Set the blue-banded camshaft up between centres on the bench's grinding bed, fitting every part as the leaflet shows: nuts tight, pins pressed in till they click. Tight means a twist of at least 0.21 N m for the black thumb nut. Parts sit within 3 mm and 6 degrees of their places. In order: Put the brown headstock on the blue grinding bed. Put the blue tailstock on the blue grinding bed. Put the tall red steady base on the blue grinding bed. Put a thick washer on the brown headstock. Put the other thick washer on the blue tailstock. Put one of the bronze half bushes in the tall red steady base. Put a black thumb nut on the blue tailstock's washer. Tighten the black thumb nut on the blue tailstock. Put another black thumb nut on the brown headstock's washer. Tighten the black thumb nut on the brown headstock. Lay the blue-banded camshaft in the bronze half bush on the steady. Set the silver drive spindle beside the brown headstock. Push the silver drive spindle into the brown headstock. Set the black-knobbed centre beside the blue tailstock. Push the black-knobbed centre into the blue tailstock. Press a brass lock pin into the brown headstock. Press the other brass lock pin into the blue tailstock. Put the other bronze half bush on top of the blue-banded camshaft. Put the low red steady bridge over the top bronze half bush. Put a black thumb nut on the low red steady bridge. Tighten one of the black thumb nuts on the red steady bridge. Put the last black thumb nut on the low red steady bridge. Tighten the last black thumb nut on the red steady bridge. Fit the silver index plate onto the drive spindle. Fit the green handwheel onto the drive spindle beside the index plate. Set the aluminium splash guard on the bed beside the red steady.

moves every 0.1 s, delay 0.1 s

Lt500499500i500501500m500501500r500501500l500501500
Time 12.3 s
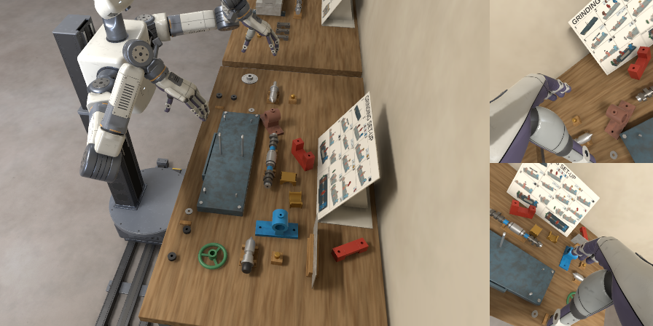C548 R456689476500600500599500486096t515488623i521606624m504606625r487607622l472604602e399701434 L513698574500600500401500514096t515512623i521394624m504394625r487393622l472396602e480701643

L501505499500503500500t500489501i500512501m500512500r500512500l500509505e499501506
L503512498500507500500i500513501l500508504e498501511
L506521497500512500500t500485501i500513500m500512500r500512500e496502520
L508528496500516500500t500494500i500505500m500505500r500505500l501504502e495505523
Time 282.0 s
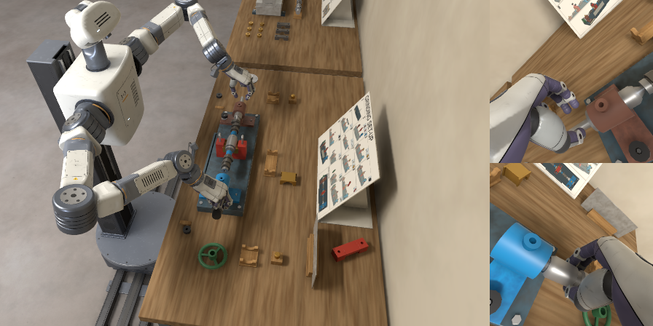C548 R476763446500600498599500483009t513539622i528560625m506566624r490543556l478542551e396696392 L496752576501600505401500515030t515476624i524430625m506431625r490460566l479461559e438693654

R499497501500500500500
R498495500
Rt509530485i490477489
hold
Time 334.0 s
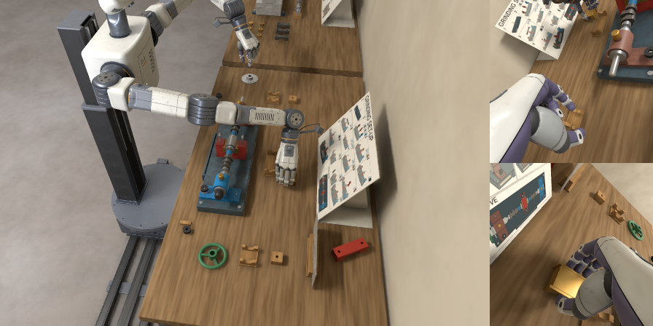C548 R541779489500600500485500401042t515518624i521575625m504575625r488575622l473583611e464711504 L501738616500600500440500580017t515476624i515430626m507457574r490460566l479461559e445693707

Rt500503500i500498500m500499500r500495500
Rt501512498i500495499m500499499r500499500
Rt501520496i500493498m500498499r500498499
Rt501521496i500491498m500496499
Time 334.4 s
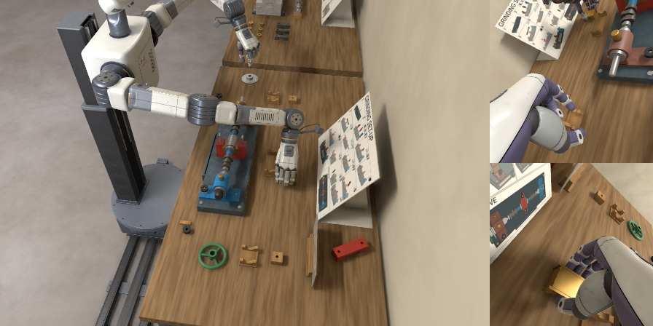C548 R541779489500600500485500401040t516518624i521573625m504574625r488573622l472590609e464711504 L501738616500600500440500580017t515476624i515430626m507457574r490460566l479461559e445693707

Rt501520496i500489498m500494499
hold
hold
R500487500
R499474500
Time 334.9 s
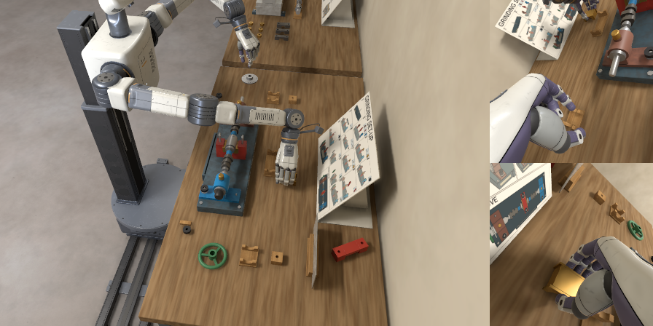C548 R541778489500600500486500401039t516520624i521574625m504574625r487573622l472590609e464711504 L501738616500600500440500580017t515476624i515430626m507457574r490460566l479461559e445693707

R495457502
R489449505
R480446510
R472451513
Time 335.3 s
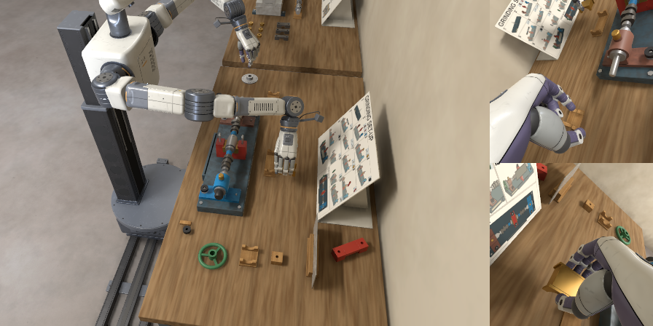C548 R538761491501600499485499401039t516520624i521574625m504574625r487573622l472590609e461698496 L501738616500600500440500580017t515476624i515430626m507457574r490460566l479461559e445693707

R463458517
R458463520
R453467523
R452469524t499519496e478466482
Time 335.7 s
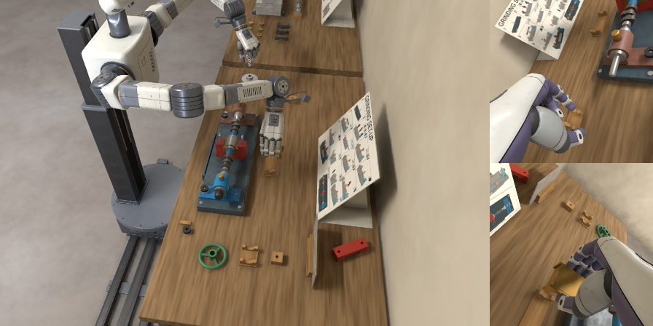C548 R522746498501600499486499401039t516520624i521574625m504574625r487573622l472590609e453685485 L501738616500600500440500580017t515476624i515430626m507457574r490460566l479461559e445693707

R452471524501499501500e478460490
R451472524e478459495
R451476523e478463497
R452482523500500501500e481468500
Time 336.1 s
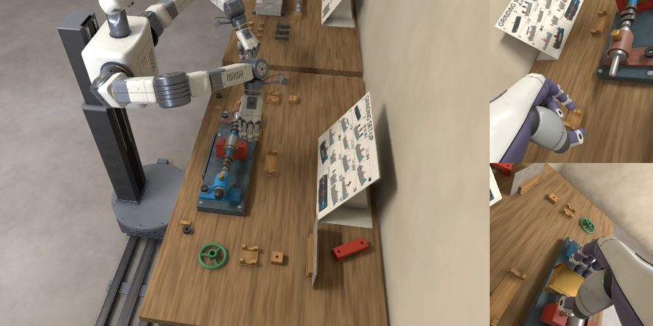C548 R503736507501600500487500401039t515520624i521573625m504574625r487573622l472590609e444670481 L501738616500600500440500580017t515476624i515430626m507457574r490460566l479461559e445693707

R457497521e487480499
R464514517e495495498
R475528512
R486535507
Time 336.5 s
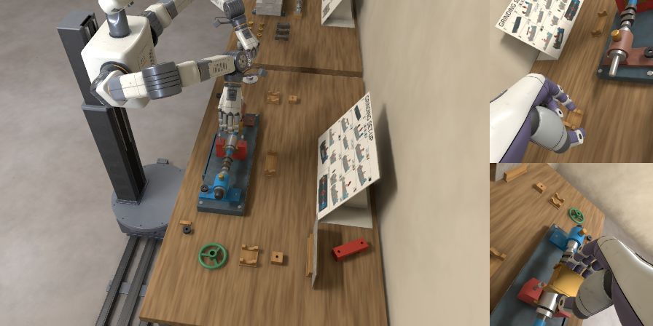C548 R489739514501600499487499401039t515520624i521573625m504574625r487573622l472590609e441666480 L501738616500600500440500580017t515476624i515430626m507457574r490460566l479461559e445693707

R494532503500500501500
R498526501
R499514500
R500505501
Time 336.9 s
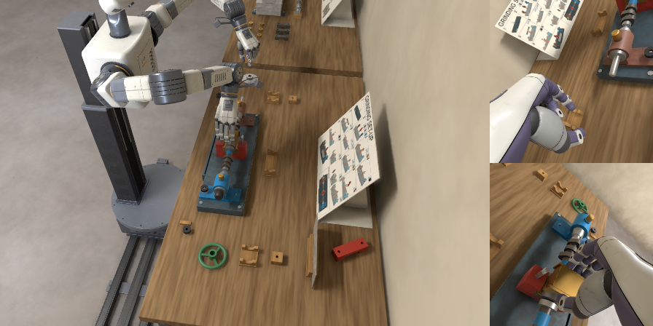C548 R487750514500600499487499401039t515520624i521573625m504574625r487573622l472590609e444671480 L501738616500600500440500580017t515476624i515430626m507457574r490460566l479461559e445693707

hold
hold
R500499500
R500500499501500499500
R499502498503500498500
